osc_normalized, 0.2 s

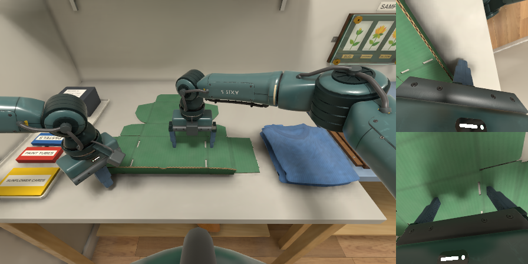R 524 17 15, 2 0 -100, 0 -100 0, 110. L 369 232 35, 0 0 -100, -80 60 0, 0. Base. Head 0 42. Camera 110 0 435, 74 0 -67, 0 -100 0

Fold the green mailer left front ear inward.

[0.000, 0.000, 0.000, 0.000, 0.000, 0.000, -1.00, 0.160, 0.080, -0.026, -0.007, 0.008, -0.258, 1.00, 0.000, 0.000, 0.000, 0.000, 0.000]
